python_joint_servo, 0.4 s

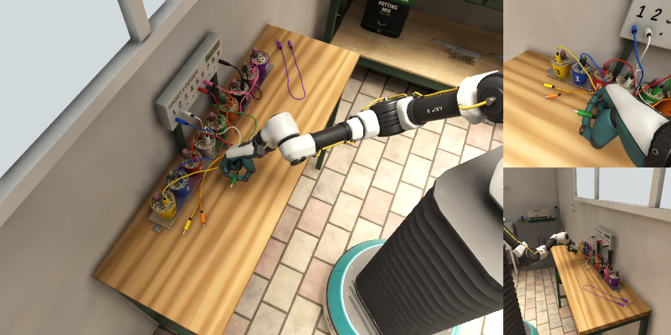R joints 6 35 94 22 -60 64, 512 -442 73, 31 35 -89, 66 -75 -6, 0, tips 18 35 106, 19 56 108, 7 45 62, -10 43 55, -22 42 51. Torso joints 429. Base. Camera 686 73 1064, -20 -46 -86, -91 41 -1
arm.servo_j([0.107, 0.614, 1.648, 0.378, -1.044, 1.119])
arm.gripper.move(0.000)
arm.move_thumb(0.018, 0.035, 0.106)
arm.move_index(0.019, 0.056, 0.108)
arm.move_middle(0.007, 0.045, 0.062)
arm.move_ring(-0.010, 0.043, 0.055)
arm.move_little(-0.022, 0.042, 0.051)
torso.move(0.429)
base.move(0.000, 0.000, 0.000)

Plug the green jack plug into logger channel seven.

arm.servo_j([0.054, 0.788, 1.791, 0.343, -1.315, 1.661])
arm.move_thumb(0.020, 0.052, 0.096)
arm.move_index(0.023, 0.040, 0.097)
